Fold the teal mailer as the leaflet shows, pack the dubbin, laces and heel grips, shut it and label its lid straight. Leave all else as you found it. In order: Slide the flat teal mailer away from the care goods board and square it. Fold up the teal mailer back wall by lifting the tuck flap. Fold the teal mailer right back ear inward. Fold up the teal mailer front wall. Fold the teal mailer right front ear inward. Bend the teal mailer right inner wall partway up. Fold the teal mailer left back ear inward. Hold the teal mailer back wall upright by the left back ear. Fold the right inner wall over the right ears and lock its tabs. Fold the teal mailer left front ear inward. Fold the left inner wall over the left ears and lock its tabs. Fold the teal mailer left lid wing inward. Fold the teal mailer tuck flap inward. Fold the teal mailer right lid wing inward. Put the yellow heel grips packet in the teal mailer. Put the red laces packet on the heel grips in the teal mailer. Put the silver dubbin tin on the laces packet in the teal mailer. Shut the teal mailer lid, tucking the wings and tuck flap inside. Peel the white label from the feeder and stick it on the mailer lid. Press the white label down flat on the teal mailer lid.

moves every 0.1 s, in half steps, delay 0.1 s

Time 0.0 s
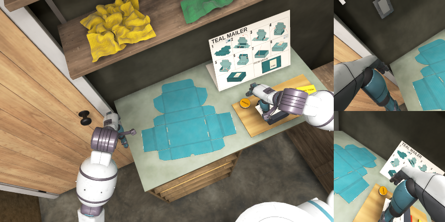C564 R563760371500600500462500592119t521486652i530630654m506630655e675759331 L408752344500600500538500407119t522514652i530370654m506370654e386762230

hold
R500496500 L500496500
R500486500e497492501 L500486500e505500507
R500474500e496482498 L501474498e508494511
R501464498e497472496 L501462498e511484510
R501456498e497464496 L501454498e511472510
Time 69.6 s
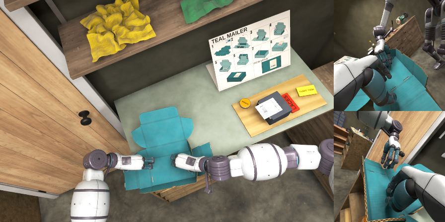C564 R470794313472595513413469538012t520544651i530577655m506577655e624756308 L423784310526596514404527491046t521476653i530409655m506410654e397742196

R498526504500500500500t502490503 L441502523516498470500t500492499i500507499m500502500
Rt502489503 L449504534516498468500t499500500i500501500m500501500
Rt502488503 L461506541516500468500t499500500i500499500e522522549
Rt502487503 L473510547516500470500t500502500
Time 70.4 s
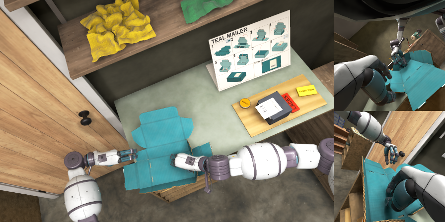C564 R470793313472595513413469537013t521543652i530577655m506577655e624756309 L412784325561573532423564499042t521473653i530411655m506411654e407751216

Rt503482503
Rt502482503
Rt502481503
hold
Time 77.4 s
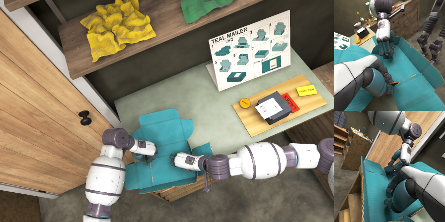C564 R470793313471595513413468537017t521540652i530577655m506577655e624756308 L432788318482598495404481479001t521454653i530433654m506431655e398737210

L503512477537500506500t503476491i499513494m501510496
L500512478537500508500m501510496
L499514479537500508500e480484413
L499516479536500505500t503479492e480480416
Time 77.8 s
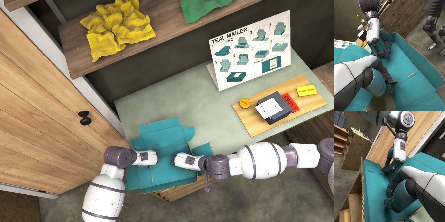C564 R470793313471595513413468537016t522540653i530577655m506577655e624756308 L433790314477595520405482474000t521451653i529434654m506431655e393735193

L500518482536500505500
L499520484535500507500
L498526490526500507500
Rt502475503 L496536494
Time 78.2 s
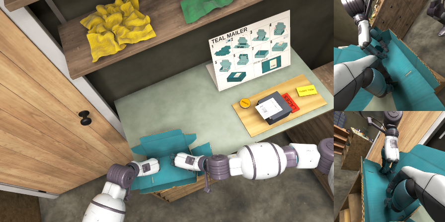C564 R470793313471595513413468537016t522540653i530577655m506577655e624756309 L433792312474588539406485471000t521451653i529434654m506432655e391732179

L496544498
L493552501498500499500
L493554501
hold
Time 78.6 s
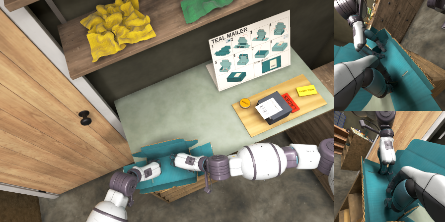C564 R470793313471595513413468537016t522541652i530577655m506577655e623756308 L434795311473586543406485470000t518453653i529436652m506434653e391733177

Rt502474503
hold
R500528500t502471503i500502500m500502500
R500498500498504499500t501467503i500505500m500505500
R501460498500508500500t501461502i500508500m500509500e501490507
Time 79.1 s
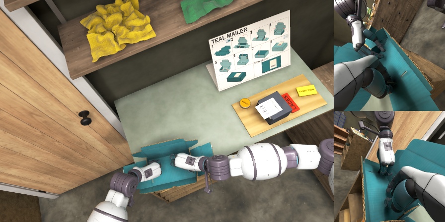C564 R470792313471595513413468538024t522535653i530579655m506579655e623756308 L434795311473586543406486470000t518453653i529437652m506434653e391733177

R496426500501510503500t500462499i500510500m500510500e493478514
R487402504503510504500t499492499i500508500m500508500e479470519
R475404505501514503500t499515499i500505500e461474518
R464414509502518501500t499522500e443480518
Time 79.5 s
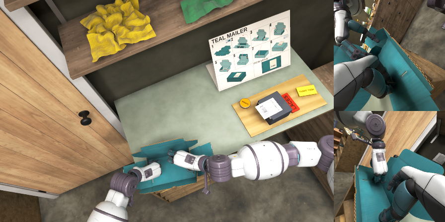C564 R468772312470594516418466546056t521513654i530589655m506590655e620751312 L434795311473586543406486470000t518453653i529437652m506435653e391733177

R452428518502526501500t500518499e423486514
R441440531500530500500
R447462542500530500500
R460486547501528498500
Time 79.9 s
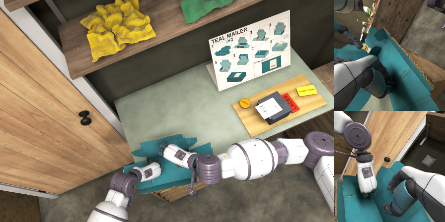C564 R460761317473594521427466559044t522525653i530590655m506589655e604749314 L434795311473586543406486470000t518453653i529437652m506434653e391733177

R473502552501522498500m500502500
R480504553501518498500e472494501
R486506545500512500500e487492504
R492506529m499503500
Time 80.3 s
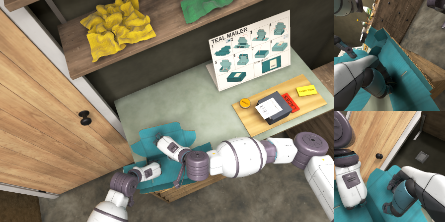C564 R456761327476594525436466568043t522526653i530590655m506589654e597748314 L434795311473586543406486470000t518453653i529437652m506434653e391733177

R524510506496508507500m499503500
R562506485490514515500m499503500
R592506471485518520500e588548473
R598506472485520520500e594544470
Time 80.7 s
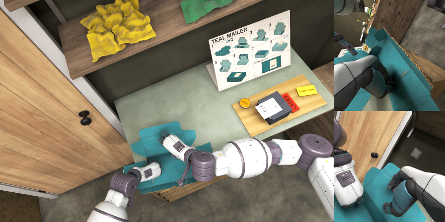C564 R469760323469592522446464576044t522526653i530590655m505592654e608754311 L434795311473586543406486470000t518453653i529437652m506435653e391733177

R597510473484522519500m500501501e594542465
R596516475484520519500m500500501e598542458
R597520478484520519500m500499500e603540454
R599522479484520519500e605536448
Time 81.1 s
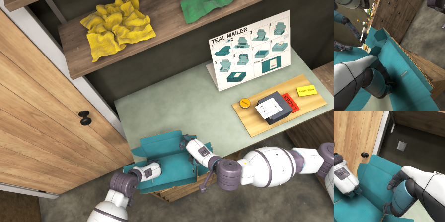C564 R489763317458589517463466586044t522526653i530590655m505592655e628762303 L434795311473586543406486470000t518453653i529437652m506434653e391733177

R599520479484520519500m500498500e607530445
R599522479485520520500e608524439
R594530479485520520500e609520432
R590540479484520519500e606518424
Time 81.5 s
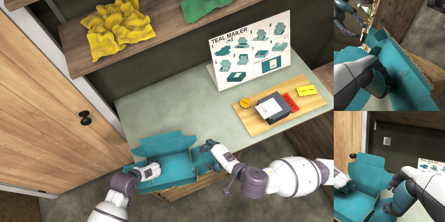C564 R507766313449585515478470593044t522526653i530590655m505590655e649768291 L434795311473586543406486470000t518453653i529437652m506434653e391733177

R578558479484520519500e599520416
R565572479485520520500e587520414
R539560486489514512500e556516439
R512530495
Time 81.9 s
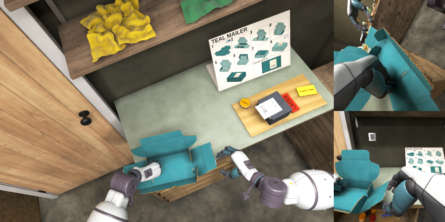C564 R521777308440579514493477597044t521526653i530590655m505590655e667771275 L434795311473586543406486470000t518453653i529437652m506435653e391733177

hold
R493506505
hold
hold
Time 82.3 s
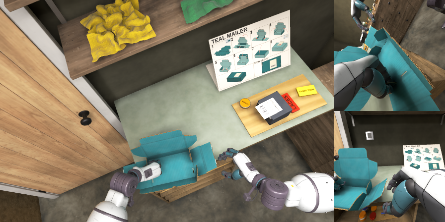C564 R521778308440579514494478597044t521526653i530590655m505590655e667771275 L434795311473586543406486470000t518453653i529437652m506435653e391733177

hold
R493504505
hold
hold
hold
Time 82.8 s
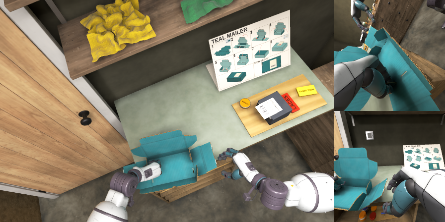C564 R520778308440579514494478597044t521526653i530590655m505590655e667772275 L434795311473586543406486470000t518453653i529437652m506435653e391733177

R488532505495500506500t500497500i500503500m500503500
R480554503492498512500t500494500i500506500m500506500
R467550494494498512500i500506500
R455516486499498511500e474526489
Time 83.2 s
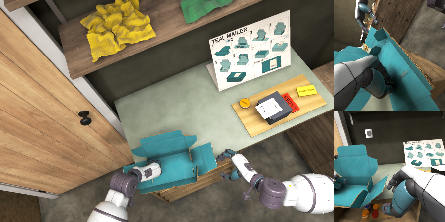C564 R517785308435576511494481598053t521521653i530595655m505595655e667775270 L434795311473586543406485470000t518453653i529437652m506435653e391733177

R450484483
R451460482504500502500
R454458467508504497500
R453468456512508495500e417546500
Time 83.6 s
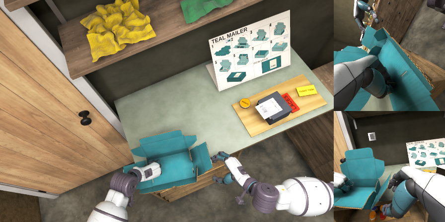C564 R507778301434574515496477597056t521520653i530597655m505596655e656781272 L434795311473586543406485470000t518454653i529437652m506435653e391733177

R442478459514512494500e398552497
R432486474515514492500e382552498
R428502483515518488500e370550494
R434514484515522480500e370542491
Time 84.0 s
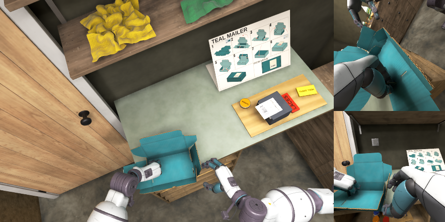C564 R496775296441575530505467594056t521520653i530597655m505596655e634791271 L434795311473586543406485470000t518453653i529437652m506435653e391733177

R452522489516524477500e387528491
R470528493517522475500e413518494
R482534500518520473500e434514493
R485534503518520473500t500503500i500498499m500497499e439520478
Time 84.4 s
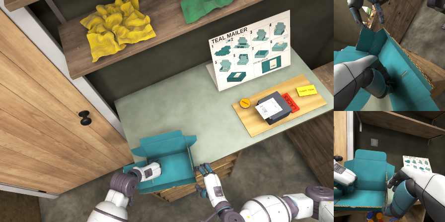C564 R491779294457579545512456589056t521520653i530597655m505596655e615796269 L434795311473586543406485470000t518453653i529437652m506435653e391733177

R480524508517524480500t500506500i500495500m500494500e438528455
R477514510516526486500t500505500i500495500e435534439
R478508516518528491500t500499500e437530438
R481508519516522490500t500502500i500499500e451524448
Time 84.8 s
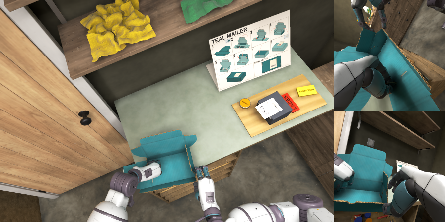C564 R489781296477575562523442578047t521523653i529592654m505590655e602801259 L434795311473586543406485470000t518453653i529437652m506435653e391733177

R479504527512502490500t501510499i500496500m501497499e484506483
R480504530506484488500t502518497i500492498m501495498e517492520
R486504527503482490500t502513498i501493499m500496499
R492506516t501506499m500496500
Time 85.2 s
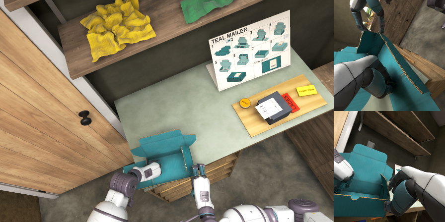C564 R487781300478573564515438577031t522534652i529586653m506586653e601801259 L434795311473586543406485470000t518454653i529437652m506435653e391733177

Rt500498501i501501501m500499501
hold
R492508507498498499500t500498501i501502501m500501500
Rt500498500i501502500m500501500
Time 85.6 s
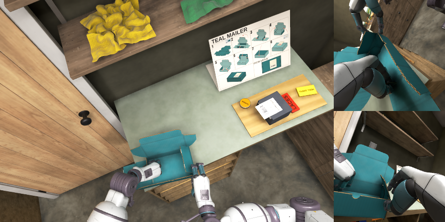C564 R487781300477573564514438577034t521532653i529587654m506585654e602801259 L434795311473586543406486470000t518454653i529437652m506435653e391733177

R494506508496496498500t500497500i501502500m500502500
R489506512494486495500t500497500
R486506518489474490500i500502500
R485508520486466488500t500498500
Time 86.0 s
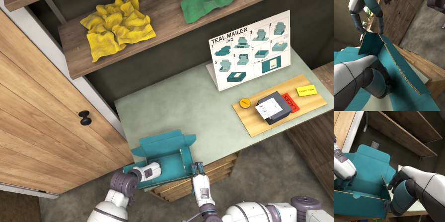C564 R486781301474576559506440580039t521529653i529590654m506587654e605800262 L434795311473586543406485470000t518454653i529437652m506435653e391733177

R485508517486464488500e542478542
R482510513484466487500e536476543
R483510511485466486500e529474544
R481508511488468480500e516472542
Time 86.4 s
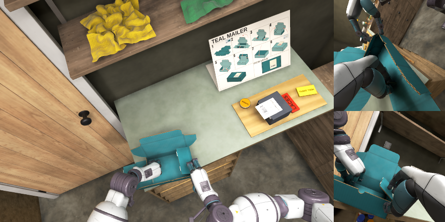C564 R484781302469584545483448584043t520526653i529592654m506587654e611796270 L434795311473586543406485470000t518454653i529437652m506435653e391733177

R480510508488470476500e504472545
R478512507489472474500e494470546
R478516507489472474500t501502500e492470546
R477516506488472471500i501498501e490468542
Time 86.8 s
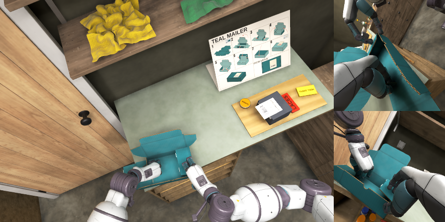C564 R482781302477590536459458581043t520526653i529591654m505588653e610790279 L434795311473586543406485470000t517454653i529437652m506435653e391733177

R478518507487472473500t501503500e486468540
R479520505484474474500i500499500
R483522507480476474500
R486524509477478475500t501502500
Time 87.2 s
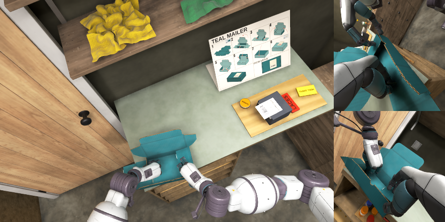C564 R479782301489596525440473575041t521527653i530589654m506587653e606784286 L434795311473586543406485470000t517454653i529437652m506435653e391733177

R490524511474480476500i500501500
R495526511472482476500
R497524510471482478500
R505526507475478492500t499500500
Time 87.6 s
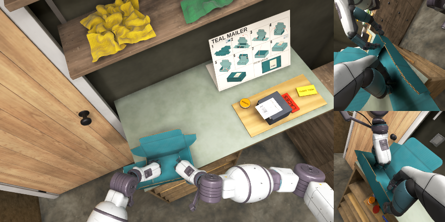C564 R479786301502600508427496569041t522527653i530590654m506587654e602780291 L434795311473586543406485470000t517454653i529437652m506435653e391733177

R516526504479474505500
R521526502484470510500e570500500
R521520504490468506500
R517516506496466503500
